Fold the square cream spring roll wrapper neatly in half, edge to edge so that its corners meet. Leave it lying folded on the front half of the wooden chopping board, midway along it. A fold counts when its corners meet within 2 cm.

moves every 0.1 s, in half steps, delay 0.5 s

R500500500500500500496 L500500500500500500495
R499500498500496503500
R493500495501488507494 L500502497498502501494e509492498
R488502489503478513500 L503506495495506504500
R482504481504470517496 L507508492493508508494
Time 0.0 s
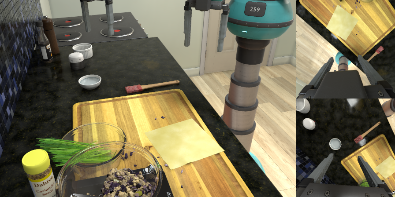C532 R455572474500600500588500452080e521522460 L533570428501600500412501548080e597526418

R482506474504466517500 L505512491492512509500
R481510467505464516496 L506516488490514510495
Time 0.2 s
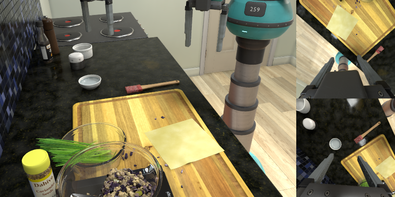C532 R455572474500600500588501452076e521522460 L533570428501600500412501548075e597526418

R483512463505464516500 L506520488490516513500
R487514459505464516496 L506524488488518514495
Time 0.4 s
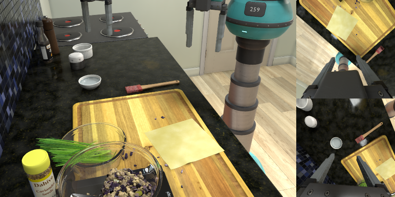C532 R455572474497600500590502455072e522523459 L533571428500600500412500548070e597525417

R495518455507464515500 L506526488487520516500
R499520454507464512496 L504528489486518514494
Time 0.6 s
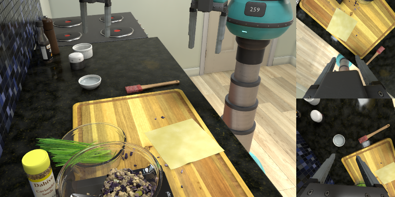C532 R452573471489599501594510469068e524524458 L533572427497600497414499552064e599525416

R505522455508462509500 L501530489486518514500
R509522457508462507496 L501532492487518516495
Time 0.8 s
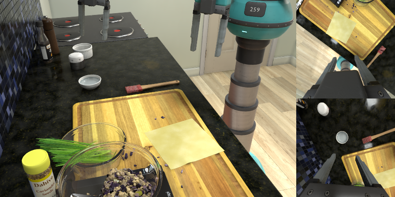C532 R450574468483599502597517482064e526525457 L534574426492599493418498557059e602526415

R513524456508462504500 L501534492487518516500
R518524455508462501496 L501536492488518514494
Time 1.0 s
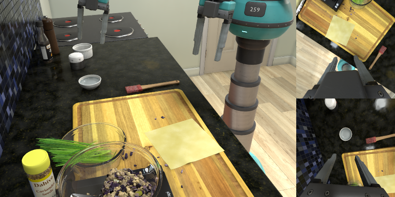C532 R449575463478597501597523496060e529527456 L535576424486598489422496562054e606528413

R521526455510462500500 L499536493487520513500
R523526456510460500496 L497538493486520514495
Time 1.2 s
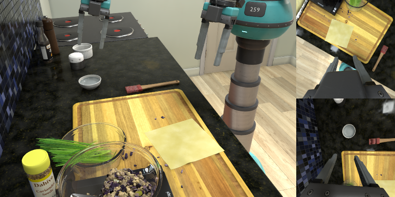C532 R449578458473596501596526510057e532529454 L535579423480597485427495568048e609530411

R527526457510460500500 L495542494487518516500
R527526457507462499496e519544495 L495546494487518516495e529530497
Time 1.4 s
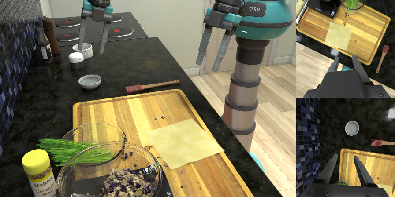C532 R450580453471596500593528524053e534531453 L535583422473595482432495573043e613533410

R529528459507464499500e510582500 L493550495488518514500e527530499
R530528458507462499496e507588505 L491556495489516512494
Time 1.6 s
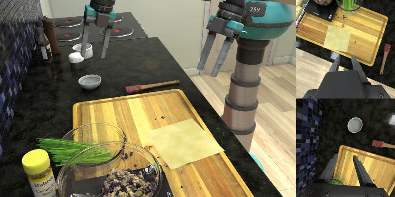C532 R452583449471596499589527538049e536533452 L535587421467592480437495578037e616536409

R535528457507460499500e508576509 L486558496489514512500
R536530458507460499500e509564511 L483558495490512510500
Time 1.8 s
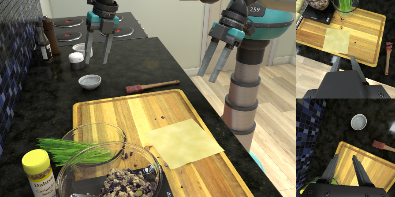C532 R455586444472596499582525552045e538534452 L535591421461589478444496583032e620539408

R526522469506472501500e502552512 L487544497495508507500
R512510486503488500500e492540512 L493520498
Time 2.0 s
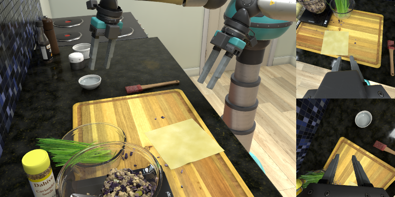C532 R458588439472596498574523563041e541538451 L534596420454586477450497586027e623543408

Re480534513
R498498501499500498500e477532516
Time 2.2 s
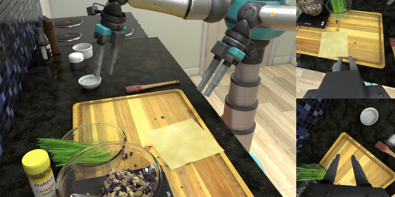C532 R461591435473596497564521574037e542548452 L533603420449583476455498589021e625546408

Re475532517
R499500498500500500496e475530517
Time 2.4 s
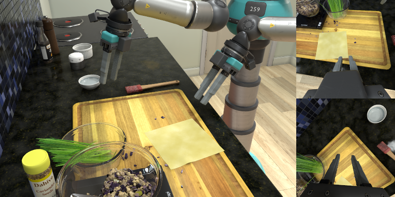C532 R465595430473596496553518583037e543555453 L531609419445580476459499591021e626551408

R511510488502488499500e490526513 L494510499498502501500
R527522473504472499492e511518507 L485526497497502503500
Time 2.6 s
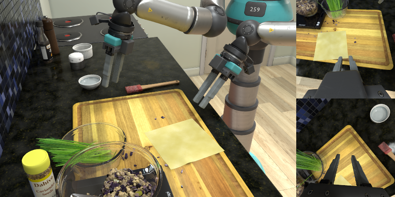C532 R466595429473596496550517585037e542560454 L531610419445580476459499591021e626553409

R538528461506464501500e524514501 L482530497
R542528456507462502496e526512500 L486520498
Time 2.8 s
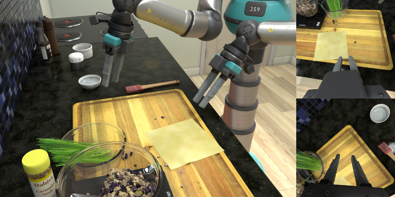C532 R466595429474596496550517585037e540563456 L531610419445580476459499591021e626552409

R544532459508460501500 L493510498
R546530458508460501496 L497504500
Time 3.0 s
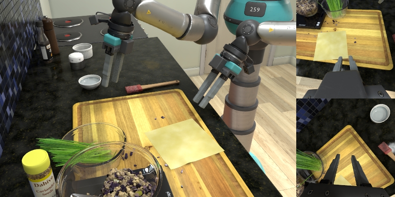C532 R466595429474596496550517585033e537566458 L531610419445580476459499591021e626553409

R547530460507462502500
R549530458506462501500e515520509
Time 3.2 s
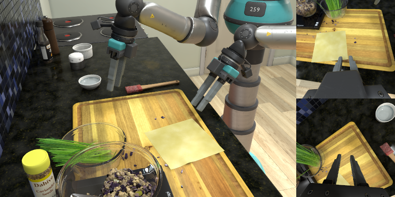C532 R469597427475597495542515589029e538569459 L529612419444579476460500592021e625554409

R548530461506460501500e501528514
R546530465507460502500e498528517
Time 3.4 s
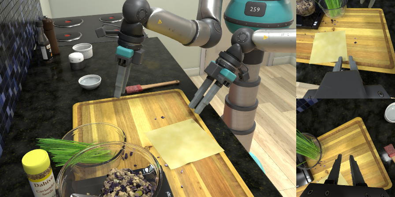C532 R474601421475597494525512596025e541570459 L527615418444579475460500592021e623556410

R545528469507462502500e495526517
R543524473506462501500e494522515
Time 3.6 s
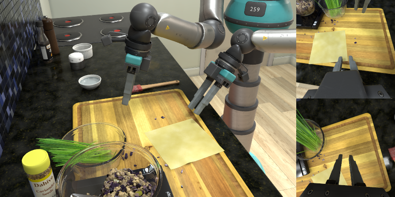C532 R479605417475597494511509599021e543571459 L527615418444579475460500592021e623556410

R532518482504468499500e498514510 L500500500500502500500
R521510488503476500500e498508507
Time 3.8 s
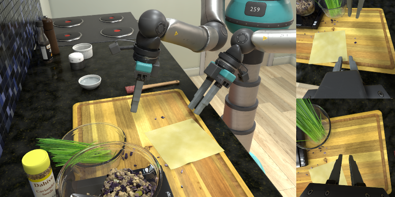C532 R484608412476597493496507600021e545573459 L527615418444579475460500592021e623556410

R512504493e498506504
R503502497500496500500
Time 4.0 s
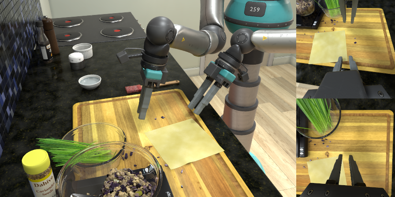C532 R489611408476597492481504598021e545576461 L527615418444579475460500592021e623556410

hold
hold
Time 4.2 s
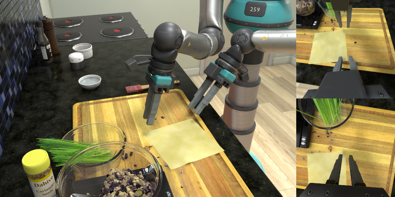C532 R493613406477597491471502596021e544578463 L527615418444579475460500592021e623556410

hold
R496508501 L502508499
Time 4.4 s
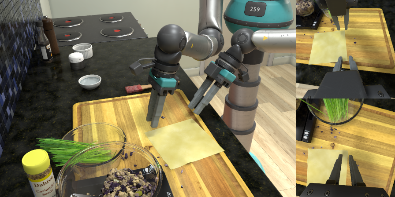C532 R496615405478597490461500592021e544579464 L527615418444579476461500592021e623556410

R490522503 L502520499
R488530504 L497526497
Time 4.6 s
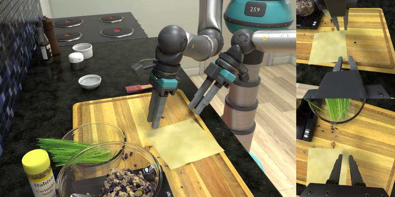C532 R496615405478597490460500592021e544580464 L527615418444579476461500592021e623556410

R490528500 L491522495
R495522497 L489516496
R497516497 L492512496
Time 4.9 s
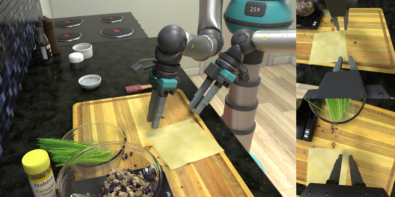C532 R496615405478597490461500592021e544580464 L527615418444579476461500592021e623556410

R497510500 L494508499
R498508501 L496506498
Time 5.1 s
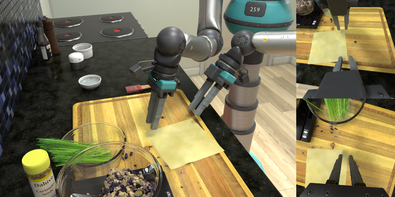C532 R495617405478597490461500592021e544580464 L528617418444579476461500592021e623557410

R498510501 L496504498
L496504498
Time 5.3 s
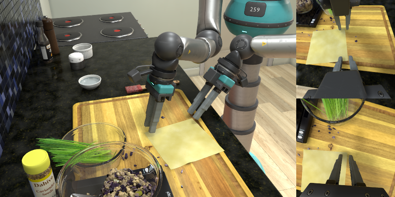C532 R494620405478597490461500592021e543581465 L527620418444579476461500592021e623558411

L496506498
L496508498
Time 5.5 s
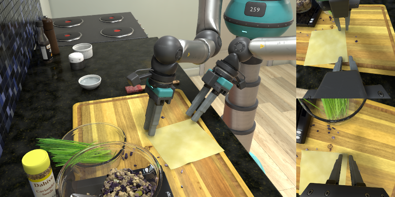C532 R493622405478597490461500592021e543581465 L526621417444579476461500592021e622559411

hold
hold
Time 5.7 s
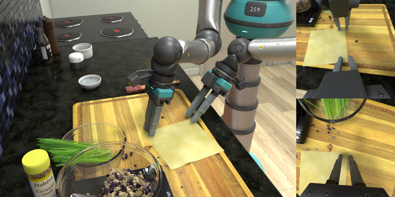C532 R493622405478597490461501592021e543581465 L525622417444579476461500592021e621560411

R499508498503500500497 L499508498502500499496
L499508496502500499493
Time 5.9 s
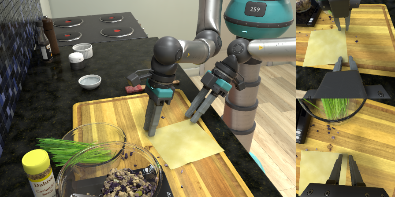C532 R493622405478597490461501592021e543581465 L525622417443579476461500592021e621560411

R500508497502500499493
R500508500500500500491 L500508497500498500495
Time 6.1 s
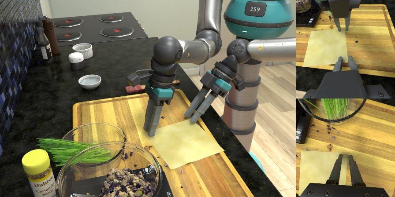C532 R493622405478597489461501592021e543581465 L525622417443579476461501592021e621560411

R500508500
R500508500503500500497 L502508499503500500497
hold
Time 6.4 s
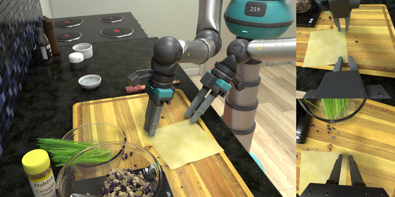C532 R493622405478597490461501592020e543581465 L525622417443579475461501592018e621560411

R500510500 L502508499
R502510499 L503508497
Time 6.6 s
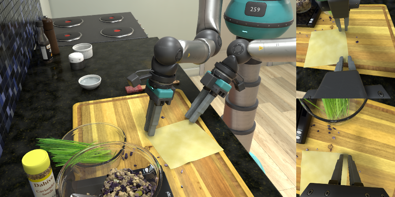C532 R493622404478597490460501592014e543581465 L525622416443579476461500592014e621560411

R502508499
L503506497
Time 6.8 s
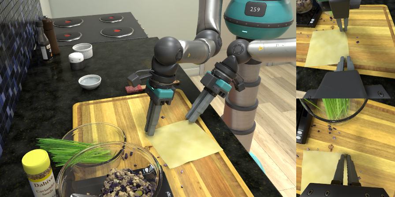C532 R493622404478597489460501592008e543581465 L525622416443578475460501592008e621560411

R502504499 L503504497
R502498499 L503496497
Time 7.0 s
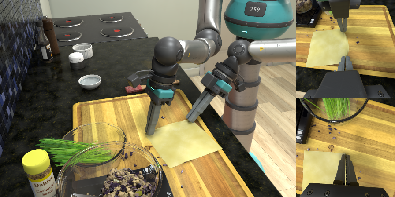C532 R493622404478597490460500592002e543580465 L525622416443578476461500592003e622560411

R502486499 L504486499
R499468498498498501500 L503468500506500501500
R499452498497498505500 L503454500511500504500
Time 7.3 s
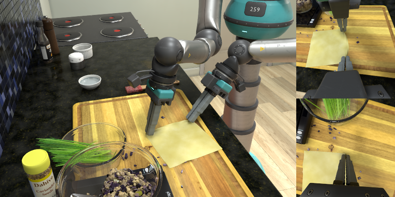C532 R493622404477597490460500592002e543580464 L525622416442578476461500592003e622560411

R502446496498496507500 L503446497515500506500
R505446491498494507500 L505446491519500508500
